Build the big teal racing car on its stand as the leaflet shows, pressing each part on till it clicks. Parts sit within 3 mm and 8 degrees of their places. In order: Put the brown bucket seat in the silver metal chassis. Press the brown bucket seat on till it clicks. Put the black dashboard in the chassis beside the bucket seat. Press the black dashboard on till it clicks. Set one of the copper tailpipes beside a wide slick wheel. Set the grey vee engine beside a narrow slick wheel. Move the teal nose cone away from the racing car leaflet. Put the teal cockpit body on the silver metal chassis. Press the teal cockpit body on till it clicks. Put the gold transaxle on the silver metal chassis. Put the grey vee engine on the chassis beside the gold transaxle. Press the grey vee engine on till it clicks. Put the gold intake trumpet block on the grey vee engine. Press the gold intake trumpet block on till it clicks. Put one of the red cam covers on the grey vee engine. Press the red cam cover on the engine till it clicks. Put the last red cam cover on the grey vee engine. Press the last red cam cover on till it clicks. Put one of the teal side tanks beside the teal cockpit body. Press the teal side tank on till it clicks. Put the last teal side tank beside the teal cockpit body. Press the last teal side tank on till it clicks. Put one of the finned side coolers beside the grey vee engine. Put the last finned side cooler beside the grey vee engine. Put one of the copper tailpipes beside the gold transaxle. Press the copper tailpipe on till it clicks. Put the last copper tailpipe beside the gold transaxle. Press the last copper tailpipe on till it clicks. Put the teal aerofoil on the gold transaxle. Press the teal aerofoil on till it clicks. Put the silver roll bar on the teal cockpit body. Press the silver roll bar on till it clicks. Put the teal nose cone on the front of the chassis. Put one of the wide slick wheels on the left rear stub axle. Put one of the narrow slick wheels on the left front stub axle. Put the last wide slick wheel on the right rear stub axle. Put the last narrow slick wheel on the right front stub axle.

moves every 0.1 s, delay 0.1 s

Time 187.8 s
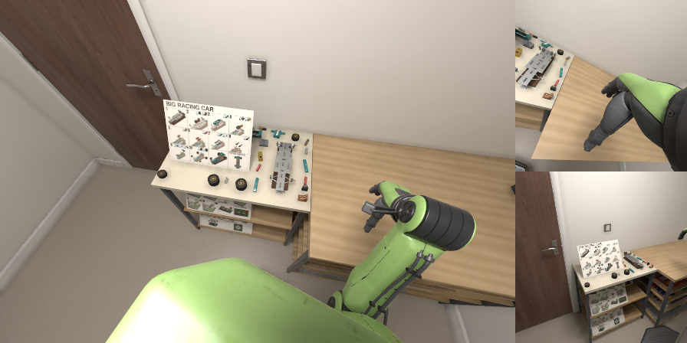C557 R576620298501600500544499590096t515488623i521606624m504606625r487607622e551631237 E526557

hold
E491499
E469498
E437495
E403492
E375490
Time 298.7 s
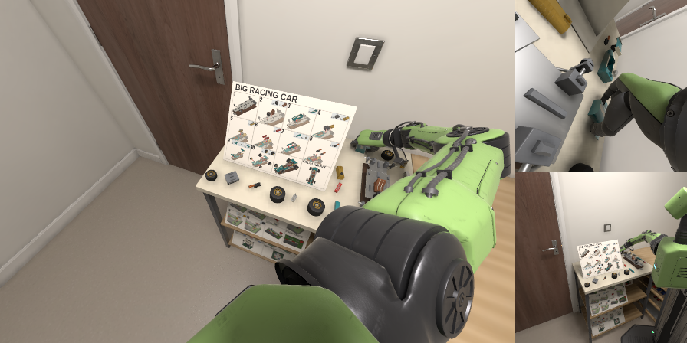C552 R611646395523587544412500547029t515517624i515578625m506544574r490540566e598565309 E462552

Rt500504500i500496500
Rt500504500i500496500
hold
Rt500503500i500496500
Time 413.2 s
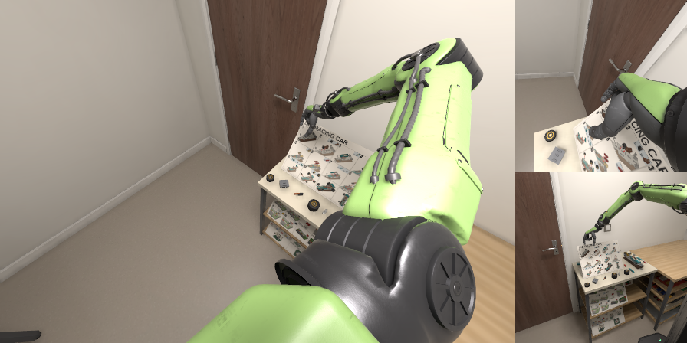C552 R548631408473596498487499599039t515509624i515584625m506543574r490540566e576539330 E462552

R486515472498503511500t501514499i501486499m500500497r500500498
R480515467498503512500t500505500i500495500m500500499r500501500
R478513468498502512500t500497500i500504500m500500501r500500501
R479508474499502511500m500500502r500500501
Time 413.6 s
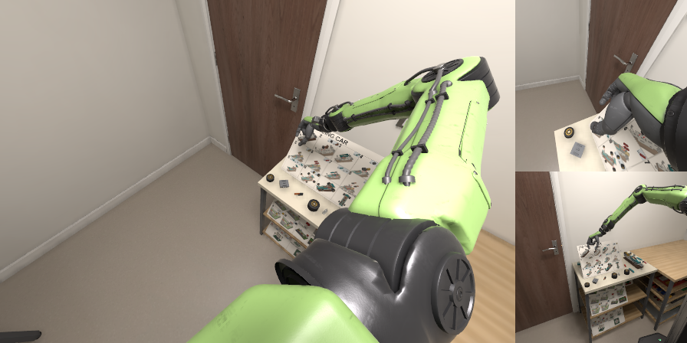C552 R540637396458591497492500600029t515516624i515577625m506543573r490541566e585545324 E462552

R483505482499501508500t500495500
R487503487499500505500
R493501493500500503500
hold
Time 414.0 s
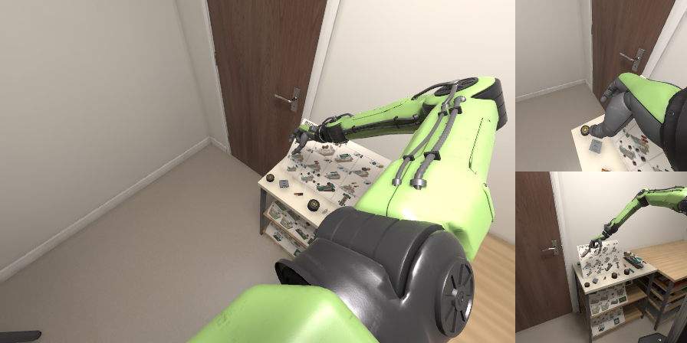C552 R535639390450587496493500600037t515511624i515582625m506543574r490540566e590550321 E462552

hold
hold
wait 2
R500501500
R500505500e499504501
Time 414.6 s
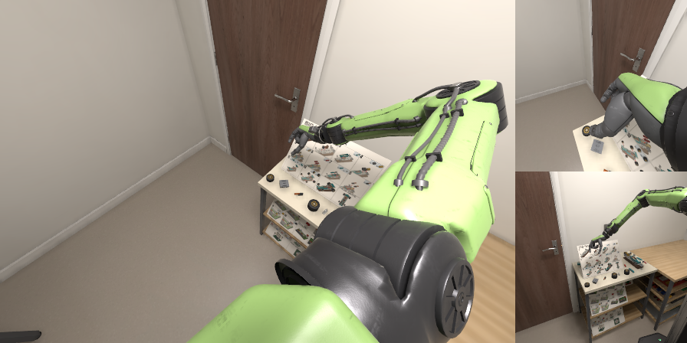C552 R535638390450587497493500600037t515511624i515582625m506543574r490540566e590550320 E462552

R500510500e499509501
R499516500e499515501
R499521500e500520500
R499525500e500523500
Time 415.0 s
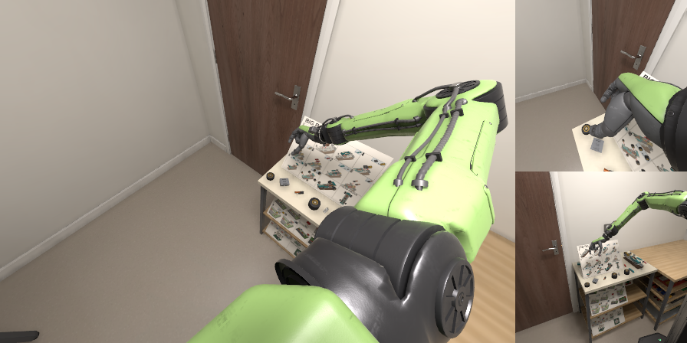C552 R535639390450587497493500600037t515511624i515582625m506543574r490540566e590550320 E462552

R500528500e500524500
R500528500e500524500
R499527501e500523500
R498526502e500523500
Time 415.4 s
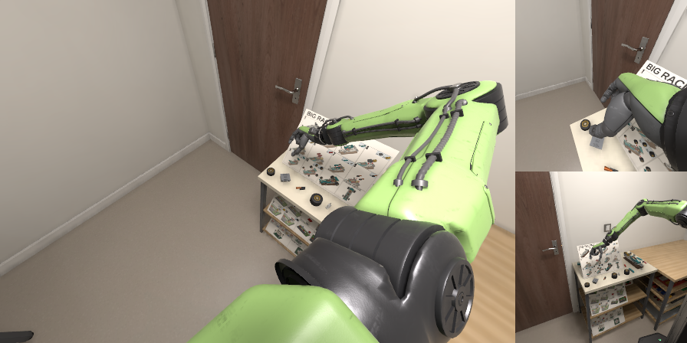C552 R535639390451587497493500600037t515511624i515582625m506543574r490540566e590550320 E462552

R498526502e500523500
R498526502e500523500
R499526502e500523500
R499525502e499522501
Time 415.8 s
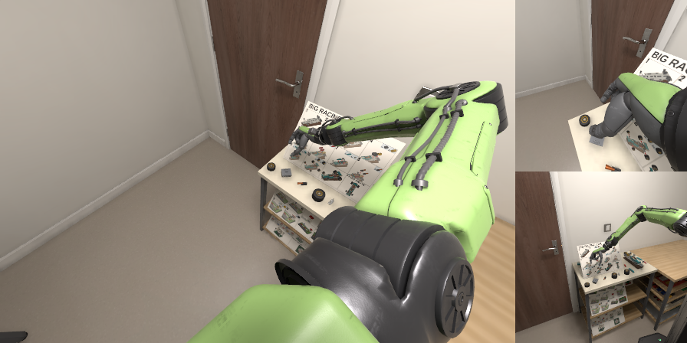C552 R535639389451587497493500600037t515511624i515582625m506543574r490540566e590550320 E462552

R499526502e500523500
R498526502e500522500
R498526502e500523500
R499525502e499522501
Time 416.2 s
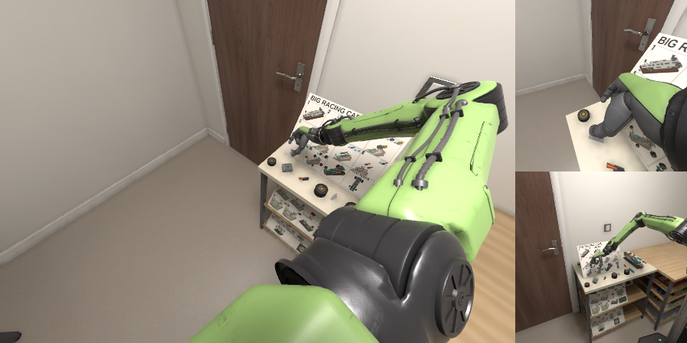C552 R535639390451587497493500600037t515511624i515582625m506543574r490540566e590550320 E462552

R499526502e500523500
R499526502e500523500
R498526502e500523500
R498523502e499522501
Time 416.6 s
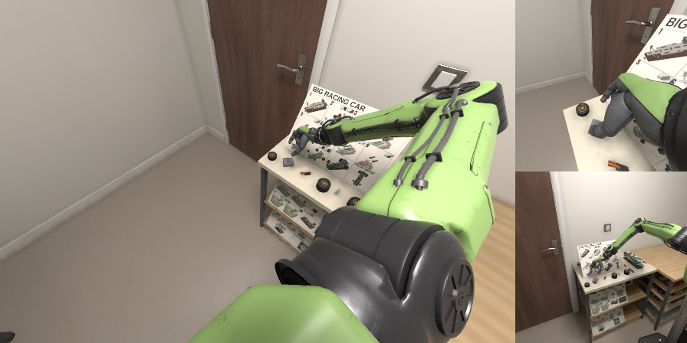C552 R535639390451587497493500600037t515511624i515582625m506543574r490540566e590550320 E462552

R498519502e499521501
R499513502e499514501
R500506501
hold
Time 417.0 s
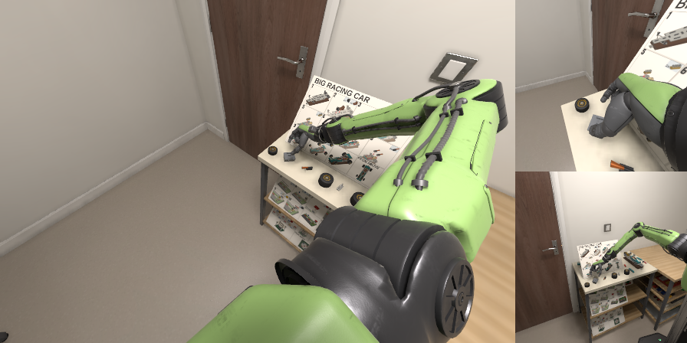C552 R535638390450587496493500600037t515511624i515582625m506543574r490540566e590550320 E462552

hold
hold
hold
R500502500
R500507499e500507500
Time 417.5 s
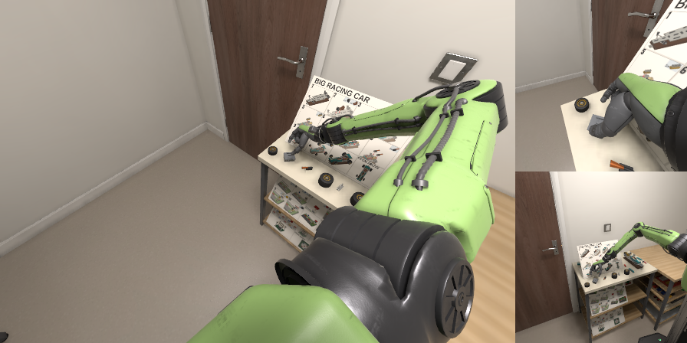C552 R535638390450587497493500600037t515511624i515582625m506543574r490540566e590550320 E462552

R500515500e500514500
R499523500e499520501
R499526501e500523500
R499525501e500523500
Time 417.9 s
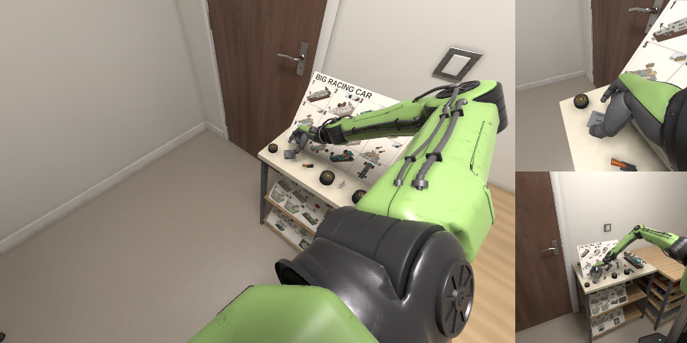C552 R535639390450587497493500600037t515511624i515582625m506543574r490540566e590551321 E462552

R500521501e500522500
R500513500e499514501
hold
hold
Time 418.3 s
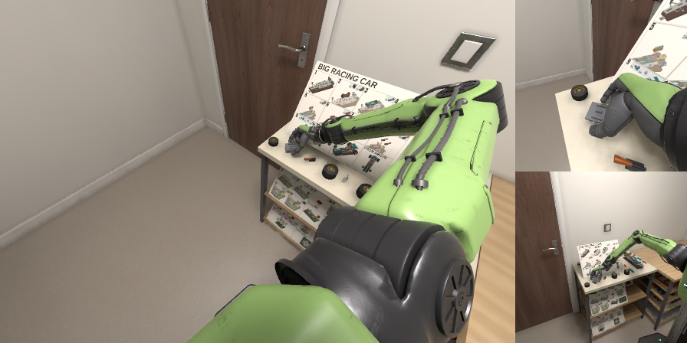C552 R535638390450587496493500600037t515511624i515582625m506543574r490540566e590550320 E462552

hold
hold
hold
Rt500507500i500495500
hold
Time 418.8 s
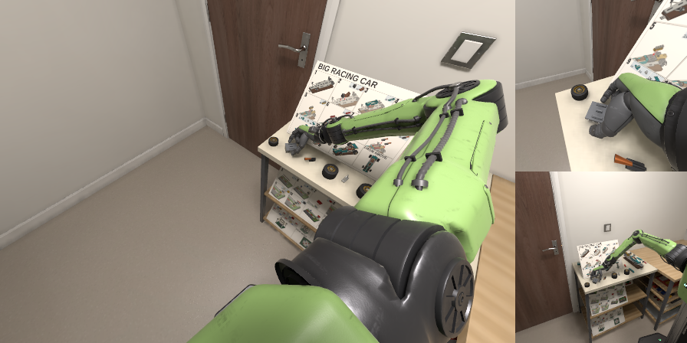C552 R535639390450587496493500600036t515511624i515582625m506543574r490540566e590550320 E462552

Ri500495500
Rt500504500i500495500
Rt500503500i500495500
Rt500503500i500495500
Rt500504500i500499500
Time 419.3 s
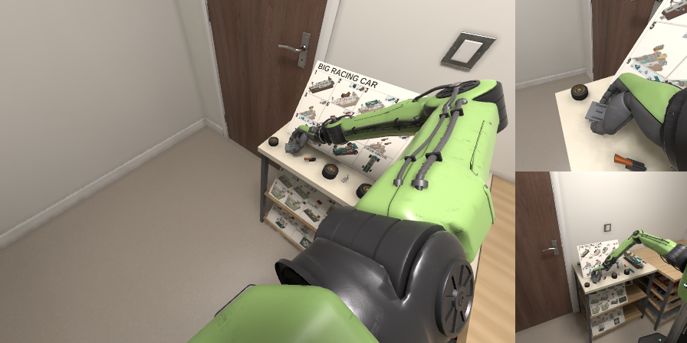C552 R535639390450587496493500600025t515519624i515574625m506543574r490540566e590550321 E462552

Ri500496499m500500499
Rt501511498i501488498m500500497r500500498
Rt501518496i502481496r500500497
Rt501519495i502481495m500500497r500500497
Rt501521495i502480495m500500497r500500497
